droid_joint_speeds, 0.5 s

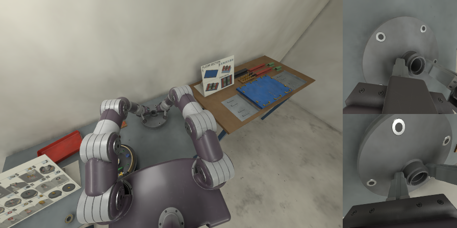R joints -6 59 21 67 63 21 -55, 610 -58 72, 32 36 -88, -13 93 33, 0. L joints -10 58 24 63 57 20 -45, 612 27 74, 32 -35 -88, -11 -94 33, 0. Torso joints 846. Base. Camera 25 -19 853, 57 -15 -81, -25 -97 0

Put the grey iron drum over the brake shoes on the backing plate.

[0.00, -0.15, -0.07, 0.15, -0.15, 0.03, 0.17, 1.00, 0.00, -0.16, -0.07, 0.16, -0.14, 0.03, 0.15, 1.00, 0.001, 0.000, 0.000, 0.000]
